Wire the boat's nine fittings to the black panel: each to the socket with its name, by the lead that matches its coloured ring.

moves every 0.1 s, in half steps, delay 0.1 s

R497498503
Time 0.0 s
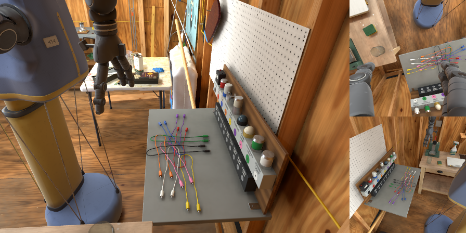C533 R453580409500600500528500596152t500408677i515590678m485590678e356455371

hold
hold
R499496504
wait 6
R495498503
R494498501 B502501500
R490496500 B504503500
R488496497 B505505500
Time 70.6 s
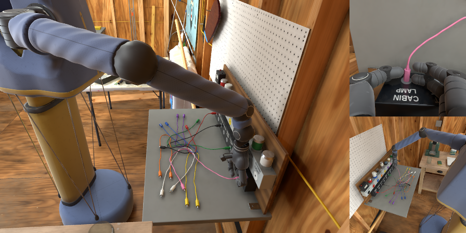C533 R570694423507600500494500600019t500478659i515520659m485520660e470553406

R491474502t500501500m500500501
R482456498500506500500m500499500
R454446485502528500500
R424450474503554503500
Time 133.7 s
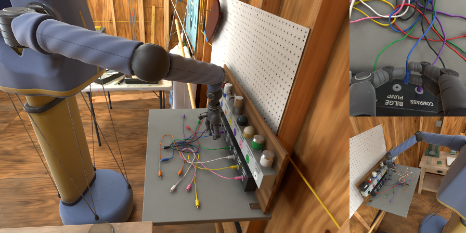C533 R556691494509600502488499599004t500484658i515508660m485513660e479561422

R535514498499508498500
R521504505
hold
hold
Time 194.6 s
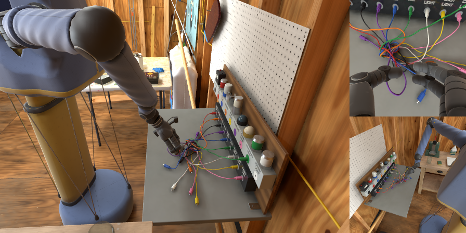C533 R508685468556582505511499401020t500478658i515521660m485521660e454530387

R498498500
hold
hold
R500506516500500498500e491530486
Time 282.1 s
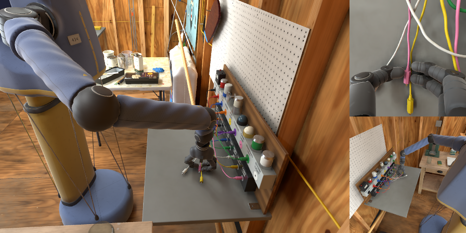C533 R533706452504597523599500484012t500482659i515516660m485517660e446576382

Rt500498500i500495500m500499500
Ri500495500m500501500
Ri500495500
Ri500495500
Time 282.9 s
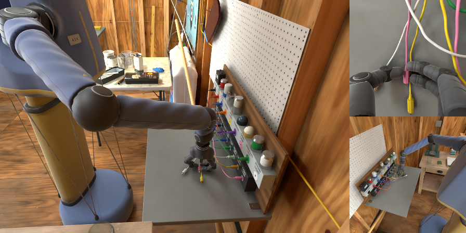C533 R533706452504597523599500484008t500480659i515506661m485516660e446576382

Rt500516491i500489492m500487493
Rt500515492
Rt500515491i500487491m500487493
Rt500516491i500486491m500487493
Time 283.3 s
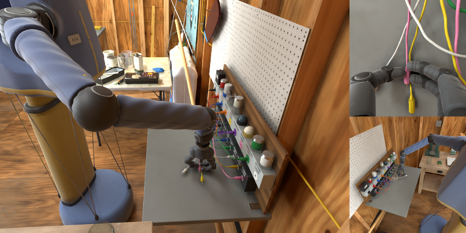C533 R533706452504597523599500484005t500484658i515507661m485514660e446576382

Rm500486493
R497494503
R497478503t500517490i500485490m500485492
R498458500498498500500t500518489i500484490e499472494
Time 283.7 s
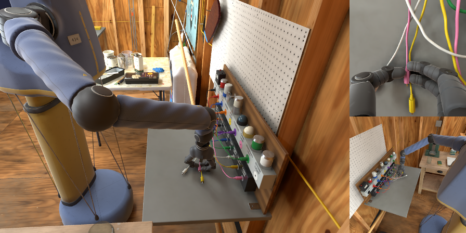C533 R533706452504597523599500484004t500484658i515507661m485514660e446576381

R490438483496482499500m500484492
R480426464494464501500i500483489m500484491
R468422445492448500500t500519488m500483491
R464422436490434500500t500520487i500482488m500482490e495418486
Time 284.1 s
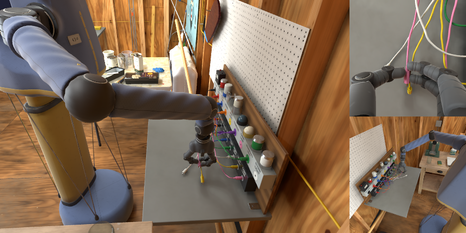C533 R530692447500598521600499502004t500484658i515507661m485514660e445566378

R471418438488424499500
R487412450486418497500
R516410477487416495500
R544410504487418493500e548418548
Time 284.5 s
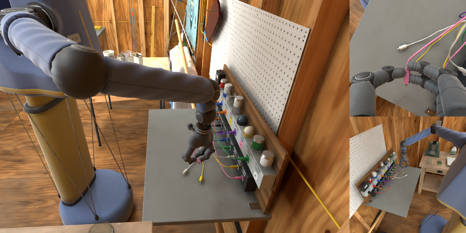C533 R526674434494599510583499556004t500484659i515508662m485513660e444548376

R570426527490418491500e563428566
R585446539490418489500e565448573
R593480542492420490500e570474580
R591510542494428490500e563496574
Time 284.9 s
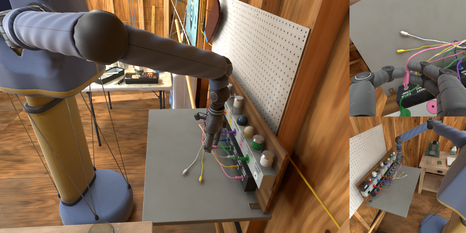C533 R543660439498600501534500594004t500484659i515507662m485513660e455532388

R581520533498448491500e548512558
R565518519499470494500e537520546
R551514510499486496500e528516537
R537508507
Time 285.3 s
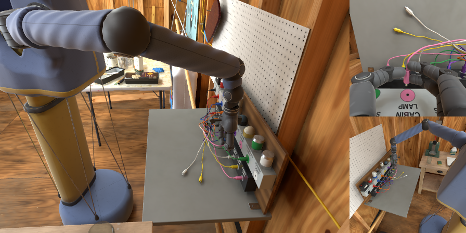C533 R560665445502600500500500600004t500484659i515507662m485513660e467533402

R521502505500498498500
hold
hold
hold
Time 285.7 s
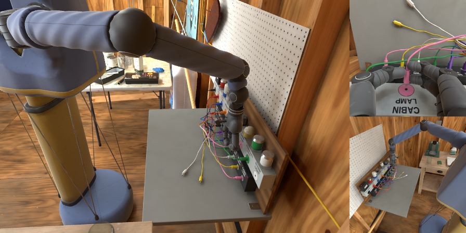C533 R564666445503600500498500600004t500484659i515507662m485513660e470534406

R508502502499500498500
R516504502
R518502504
R516498504
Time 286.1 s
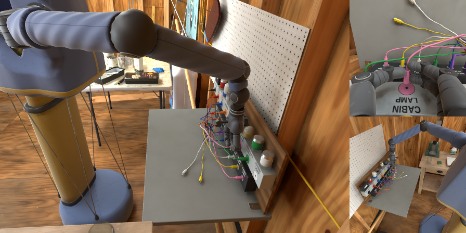C533 R566667445504600500498500600004t500484659i515507662m485513660e471535407

R511494505
R512490501
R516490502
R522490501
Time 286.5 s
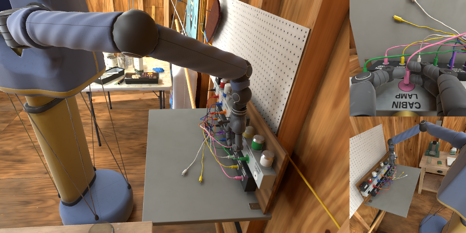C533 R568666445504600500498500600004t500484659i515507662m485513660e472535409

R520492503500500498500
R520490503
hold
hold
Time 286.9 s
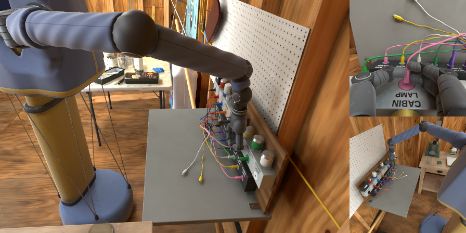C533 R568666445504600500498500600004t500484659i515507662m485513660e472536410

R524490502
R526490502
R526490502
hold
hold
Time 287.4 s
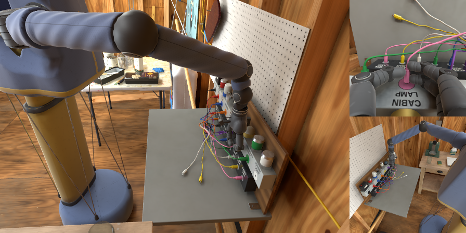C533 R569666445504600500498500600004t500484659i515508662m485513660e473536411

R528492503
R532492503
hold
hold
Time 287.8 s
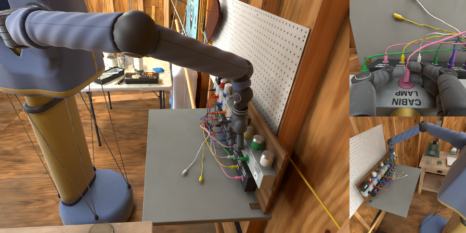C533 R569666445504600500498500600004t500484659i515508662m485513660e473536411

R516492502
R504494501
R492496500
R479498501
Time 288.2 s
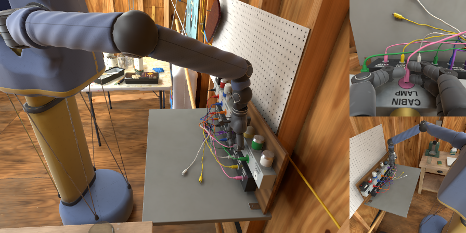C533 R569666446505600500497500600004t500484659i515508662m485513660e472536410

R469500501e493498488
R465502502
R477496503
R489494502
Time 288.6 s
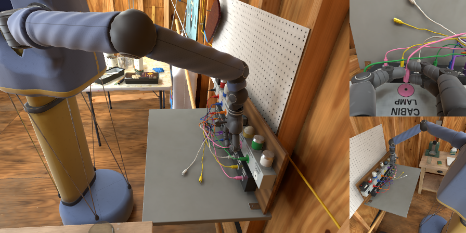C533 R564667445505600500498500600004t500484659i515508662m485513660e470534406

hold
hold
hold
hold
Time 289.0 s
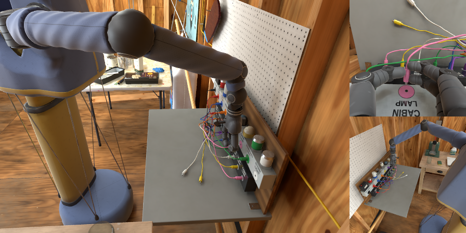C533 R564667445504600500498500600004t500484659i515508662m485513660e469534405

R481492502
R461490501500504500500
R443494505500516500500
R427500512500530500500
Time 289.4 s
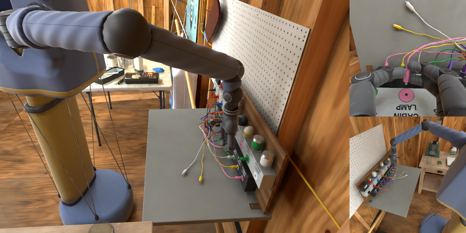C533 R558666445505600500501500600004t500484659i515508662m485513660e467533402

R409510522500548502500e467518455
R397520529500564502500e469528458
R397536537500570502500e475542465
R403552545502570500500e483554476
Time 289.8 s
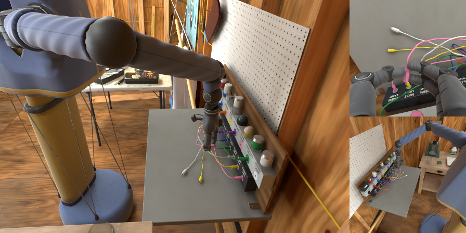C533 R538670450504600498540500592004t500484659i515508662m485513660e459536392

R417570555502566500500
R433580558501562502500
R446588557501556502500
R459582554500550502500e515572522
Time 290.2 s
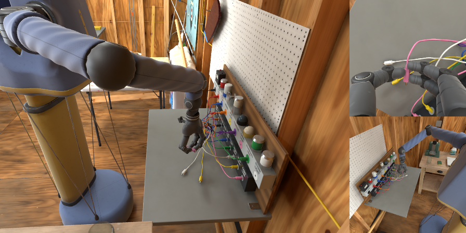C533 R521686461503600496578500562004t500484659i515508662m485513660e458550390

R469566544500538500500e517554524
R481548530500526500500e507546514
R488534518502514500500e502536509
R491528510500508500500
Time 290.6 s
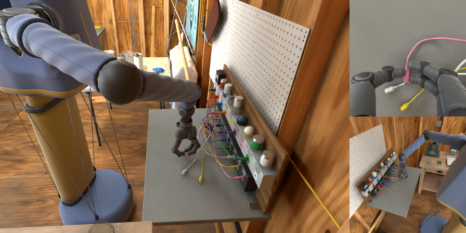C533 R516700469501600496592500540004t500484659i515508662m485513660e461563394

R494524507
R499520504t500516490i500485491m500487493
R500510502t500506497i500495497m500495498
R500502502t500499500i500501500m500501500
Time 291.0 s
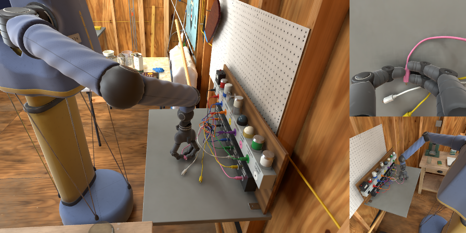C533 R515706470501600496593501538004t500484659i515508662m485513660e462567396

Rt500498500i500502500m500502500
Rt500496500i500503500m500503500
R498498501t500496499i500505499m500504499
Rt500493499i500513499m500508499
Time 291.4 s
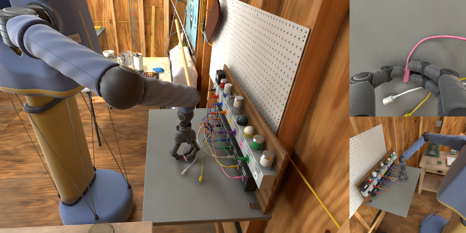C533 R515706470501600496593500538009t500481659i515510662m485515661e462568396

Rt500497500i500511499m500505500
Rt500499500i500508499m500503500
hold
hold
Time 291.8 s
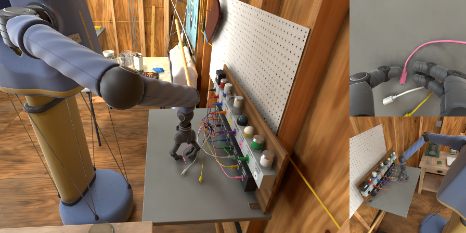C533 R515706470501600496593500538022t500477659i515521661m485521660e461568396

R500498502
R500500502
R500502502
R498502501
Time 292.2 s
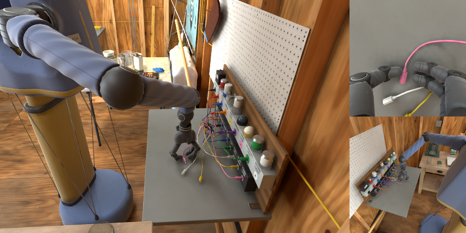C533 R515707470501600496593500538021t500477659i515521660m485521660e461568396

R497502503
R499502504
R500502502
hold
